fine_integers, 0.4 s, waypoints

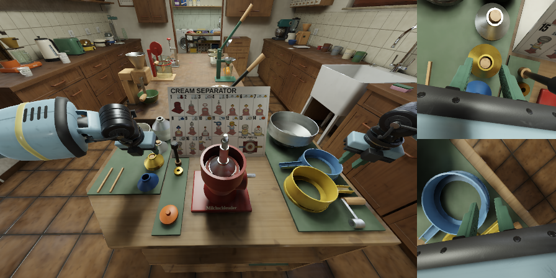R 522 -503 891, 15 -10 -98, -50 -86 1, 28. L 575 229 892, 39 1 -92, 1 -100 0, 46. Base. Head 0 42. Camera 209 0 1285, 74 0 -67, 0 -100 0
52247,-50279,89069,29702,-8020,2673,2831,57480,22870,89183,-30732,-215,-6157,4608,0,0,0,-13,7315

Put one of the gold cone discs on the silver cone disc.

52252,-50271,89063,29702,-8017,2670,2831,57504,22837,86175,-30818,-257,-6158,4608,-6,0,0,-13,7313
